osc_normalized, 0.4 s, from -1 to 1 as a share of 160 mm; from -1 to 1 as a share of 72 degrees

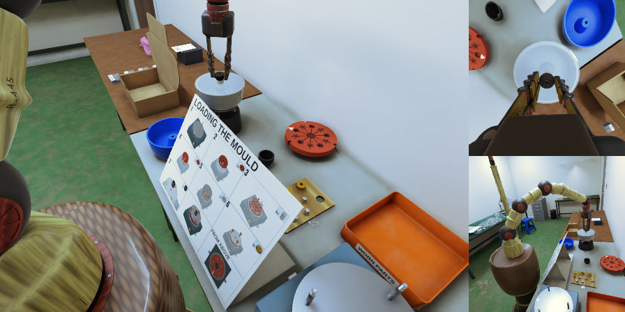R 660 375 225, -1 0 -100, -67 74 1, 34. Base. Camera 141 -269 613, 49 54 -69, 74 -67 1

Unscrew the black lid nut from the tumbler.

[0.000, 0.005, 0.006, 0.000, 0.001, 0.407, 0.99, 0.000, 0.000, 0.000]
